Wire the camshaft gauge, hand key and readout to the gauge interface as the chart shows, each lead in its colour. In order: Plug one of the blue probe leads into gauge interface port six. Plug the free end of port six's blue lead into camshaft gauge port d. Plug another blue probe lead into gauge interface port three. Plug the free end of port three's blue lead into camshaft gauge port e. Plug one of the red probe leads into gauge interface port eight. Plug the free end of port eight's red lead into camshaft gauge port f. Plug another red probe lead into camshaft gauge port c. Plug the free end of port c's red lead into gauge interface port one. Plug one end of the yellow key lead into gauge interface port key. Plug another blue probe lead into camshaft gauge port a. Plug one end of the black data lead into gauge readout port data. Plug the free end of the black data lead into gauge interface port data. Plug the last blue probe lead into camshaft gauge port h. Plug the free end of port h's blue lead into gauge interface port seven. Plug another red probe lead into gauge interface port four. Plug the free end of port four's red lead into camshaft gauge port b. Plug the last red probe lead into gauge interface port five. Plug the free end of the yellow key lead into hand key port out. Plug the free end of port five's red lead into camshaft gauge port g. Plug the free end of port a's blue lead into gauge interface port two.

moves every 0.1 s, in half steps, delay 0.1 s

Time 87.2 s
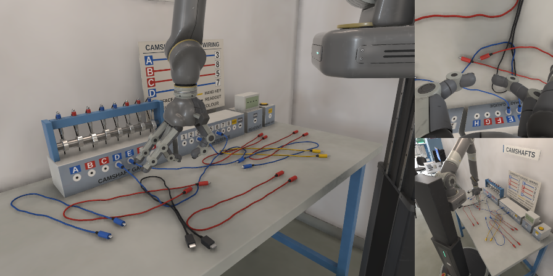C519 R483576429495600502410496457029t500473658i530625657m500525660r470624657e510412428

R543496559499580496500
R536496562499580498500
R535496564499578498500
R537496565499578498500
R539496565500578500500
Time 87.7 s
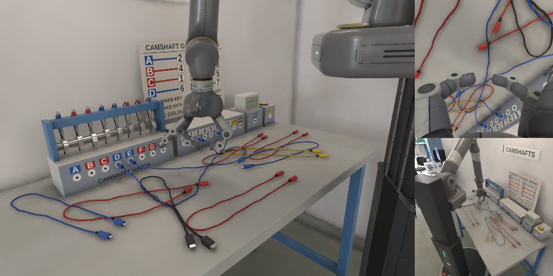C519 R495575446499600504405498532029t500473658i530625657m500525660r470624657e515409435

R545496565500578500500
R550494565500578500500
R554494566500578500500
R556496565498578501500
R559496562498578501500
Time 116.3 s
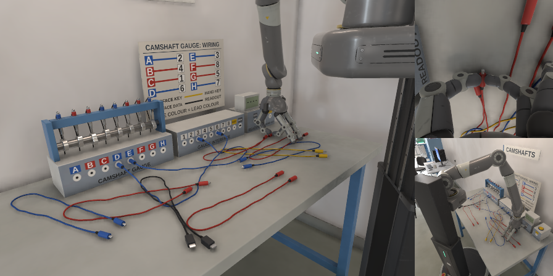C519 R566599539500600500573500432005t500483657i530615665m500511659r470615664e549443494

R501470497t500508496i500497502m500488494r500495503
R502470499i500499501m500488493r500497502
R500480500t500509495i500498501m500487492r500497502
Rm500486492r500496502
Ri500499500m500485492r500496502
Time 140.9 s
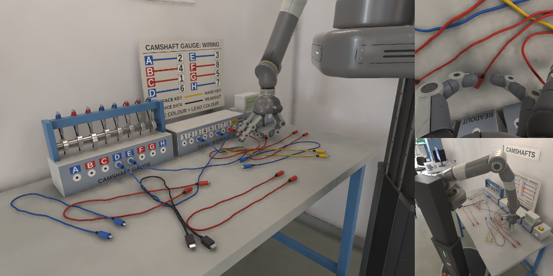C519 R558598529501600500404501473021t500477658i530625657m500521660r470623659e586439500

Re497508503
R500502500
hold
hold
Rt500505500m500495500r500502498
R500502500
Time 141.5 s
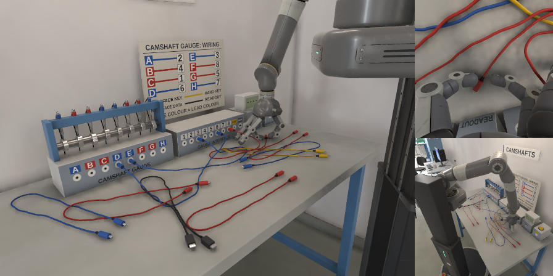C519 R557600529501600500404501473021t500477658i530625657m500521660r470623659e586441500

Rm500495500
Rt500503500m500495500
Rt500503500m500495500
Rt500503500m500495500
Rt500504500m500495500
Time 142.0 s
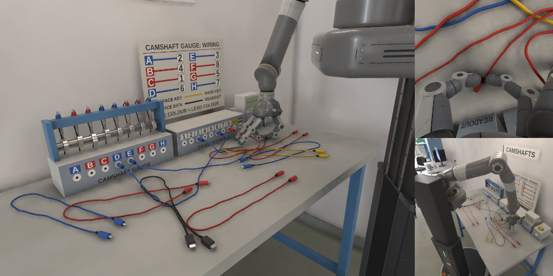C519 R557600529501600500404501473007t500483658i530625657m500513660r470622659e586441500

Rt500504500m500494500
R500498500t500504500m500494500
R500496500t500505500m500494500
R499492498t500502499i500499501m500496498r500502498
R503486497t500505497i500496504m500492495r500499500
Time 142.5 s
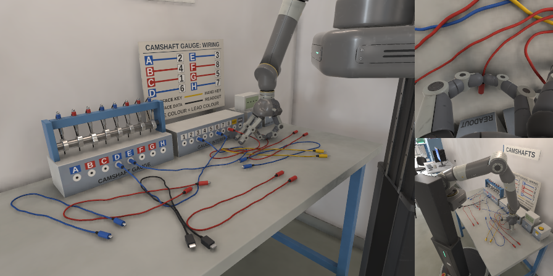C519 R557600529501600500404501473000t500487659i530625657m500507662r470622659e586441500

R511478488t500507495i500493506m500488492r500495504
R518472479t500508495i500491507r500493506
R523470475i500490508r500494504
R521474476i500494505r500495503
R512484485i500497502r500496503
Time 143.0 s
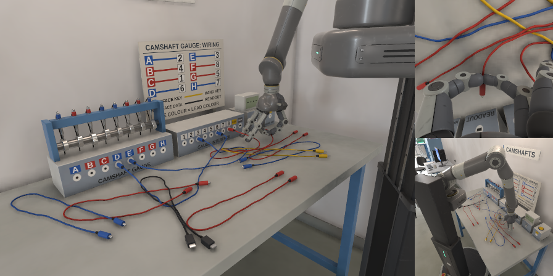C519 R561593525501600500404501473000t500487659i530611668m500507661r470612668e587433497

Ri500498501r500492505
Ri500498501r500493504
Ri500496502r500497502
Ri500495503r500497501
R497506503i500495503
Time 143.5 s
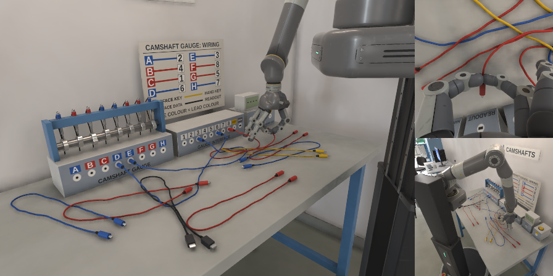C519 R562592524501600500404501473000t500487659i530606671m500507661r470605672e588431496

R491516510i500495503r500498501
R486522515r500496502
R485524518
R485524518
R486522515
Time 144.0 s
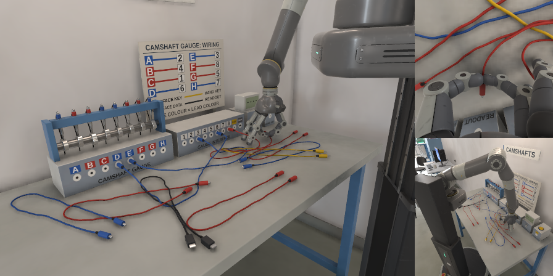C519 R559597527501600500404501473000t500487659i530601674m500507661r470599675e587436498

R489518512r500497501
Rm500487492
R497510503t500508495
Rr500494503
hold
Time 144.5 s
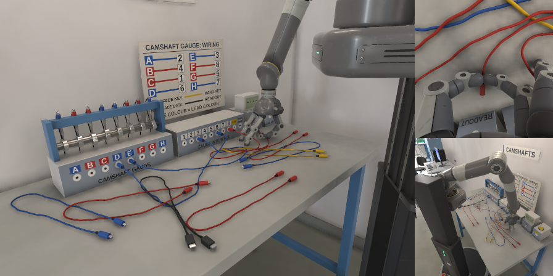C519 R557599529498600500404498472000t500487659i530602673m500507661r470600674e589440500

hold
Rt500507496i500501499m500489493r500498501
R500506500t500500498i500504497m500499496r500506497
R500504500t500493500i500514491m500509498r500512493
R498502501t500490501i500512492m500513499r500522485
R497494499501500496500t500490501i500516488m500512501r500520486
R499482498t500495500i500511491r500515488
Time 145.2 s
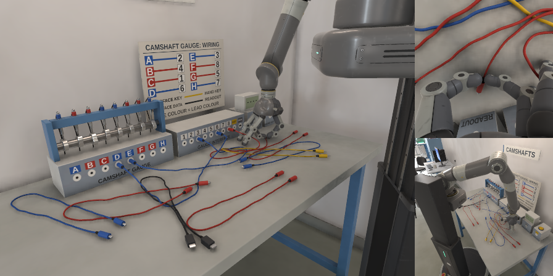C519 R558599529499600500404499472003t500484658i530611668m500511659r470608669e587440500

R505464496t500498499i500509493r500506495
R511446490r500501499
R523428473
R534416459500502500500
R543418452500512500500r500505496
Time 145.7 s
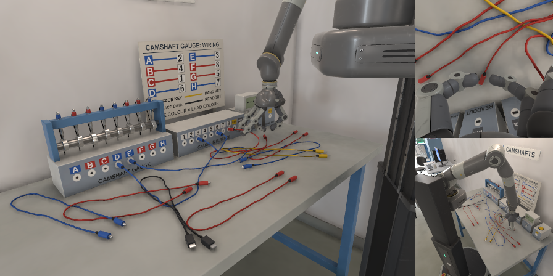C519 R559590527501600500404501473019t500478658i530624658m500520660r470622660e588429495

R541432454498528501500r500502498
R529456469498552501500i500502498
R517478482498572501500r500499500
R509488489498580501500
R508490491498580501500
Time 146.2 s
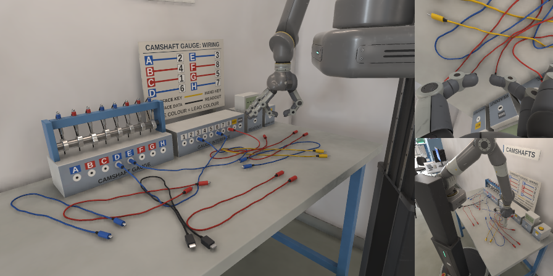C519 R568572517501600501400501502020t500478658i530623658m500520660r470625657e591412485

R508492493500580500500r500501500
R506492494500580500500r500500501
R504492494500580500500r500500501
R506492494500580500500
R506492492500580500500
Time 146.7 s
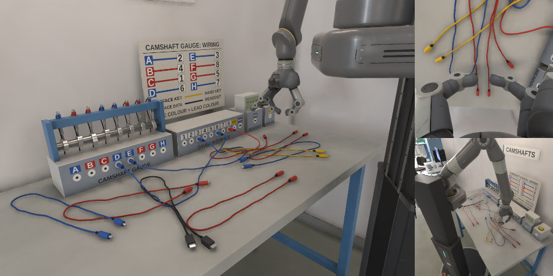C519 R570569515500600500436500577020t500477658i530623659m500520660r470625656e585408482

R506492492500578500500r500501499
R506494494500578500500e487492492
R506494494500580500500
R508494493500580500500
R506494492500578500500
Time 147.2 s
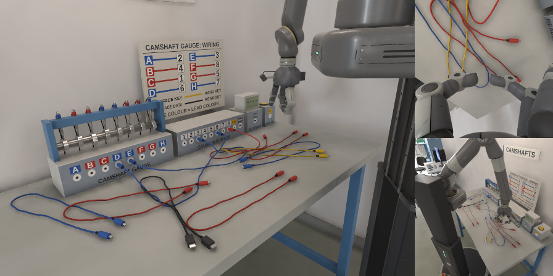C519 R572568513500600500501500600020t500477658i530623659m500520660r470623658e580406479

R508496491500580500500
R508498493500580500500
R509502495500578500500
R507506496500578500500
R503510497500578500500
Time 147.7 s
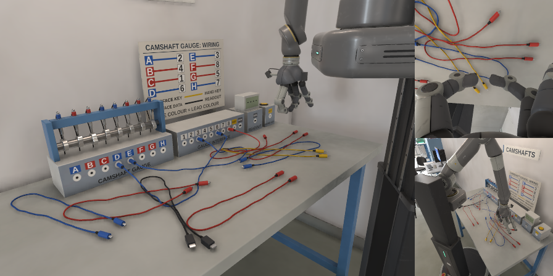C519 R574567511500600500576500565020t500477658i530623659m500520660r470623658e574405478

R502514499500580500500
R498520507502580499500
R491526516502574499500
R471538538500548500500
R452550559500522500500e455560534
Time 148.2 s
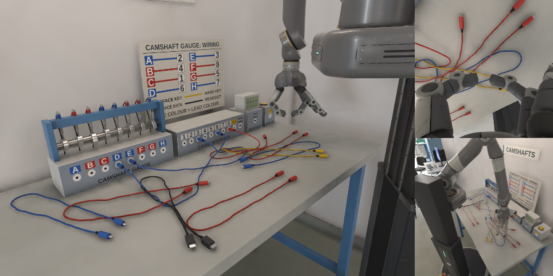C519 R574572512500600500600500494020t500477658i530623659m500520660r470623658e567409480

R444548570e451562529
R447538567e452556521
R456526551502500499500e463542515
R467518534
R486510520
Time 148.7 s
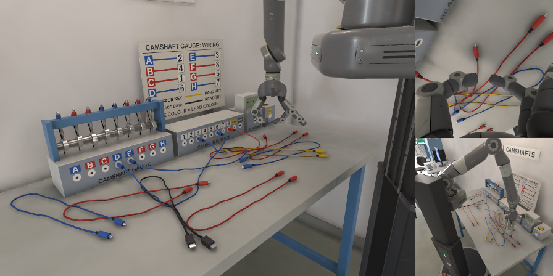C519 R562582527500600500599500484020t500477658i530623659m500520660r470623658e554424487

hold
hold
R499498498
hold
hold
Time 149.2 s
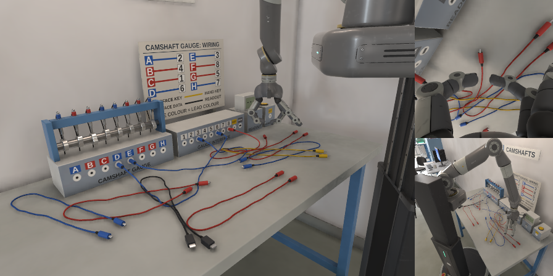C519 R559584531500600500599500484020t500477658i530623659m500520660r470623658e553426488

R499524511500490500500
R499550522500482500500
R499556522500482500500
R497548516500484500500
R499536509500488500500
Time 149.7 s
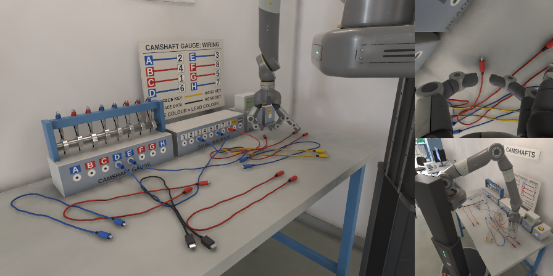C519 R558593534501600500600499494020t500477658i530623659m500520660r470623658e553434492

R499526504
R501520502
R500514500
R499508498
Ri500502498
